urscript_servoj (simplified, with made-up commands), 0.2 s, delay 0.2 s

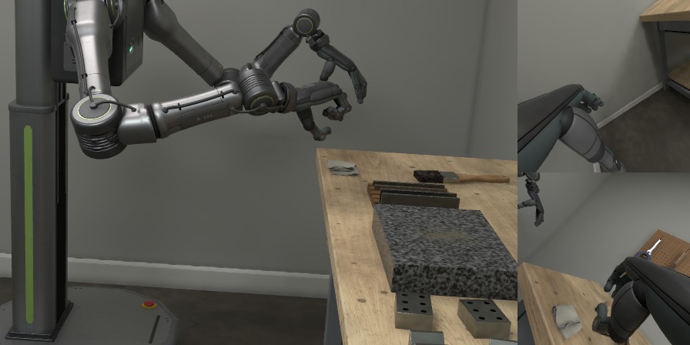R joints 13 61 101 98 -35 -41, 674 -454 264, 59 29 -76, 57 51 64, 14, tips 21 34 128, 20 79 129, 7 52 88, -12 48 78, -25 47 71. L joints 41 17 102 14 -104 14, 729 265 199, 0 0 -100, -100 0 0, 114, tips 18 13 147, 25 -124 148, 5 -124 149, -15 -125 145, -33 -123 122. Torso joints 701. Camera 520 -2346 690, -1 96 -28, 100 2 6
right: servoj([0.2212, 1.0627, 1.7662, 1.7057, -0.6183, -0.7199])
right: rq_move(225)
right: set_thumb([0.021, 0.034, 0.128])
right: set_index([0.020, 0.079, 0.129])
right: set_middle([0.007, 0.052, 0.088])
right: set_ring([-0.012, 0.048, 0.078])
right: set_little([-0.025, 0.047, 0.071])
left: servoj([0.7149, 0.3015, 1.7784, 0.2467, -1.8166, 0.2449])
left: rq_move(0)
left: set_thumb([0.018, 0.013, 0.147])
left: set_index([0.025, -0.124, 0.148])
left: set_middle([0.005, -0.124, 0.149])
left: set_ring([-0.015, -0.125, 0.145])
left: set_little([-0.033, -0.123, 0.122])
set_torso([0.701])

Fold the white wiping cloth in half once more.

right: servoj([0.3726, 0.9884, 1.5766, 1.7912, -0.9890, -0.9482])
right: rq_move(230)
right: set_thumb([0.021, 0.036, 0.127])
right: set_index([0.020, 0.076, 0.128])
right: set_ring([-0.012, 0.048, 0.077])
right: set_little([-0.025, 0.047, 0.070])
left: servoj([0.7148, 0.3020, 1.7773, 0.2470, -1.8157, 0.2449])
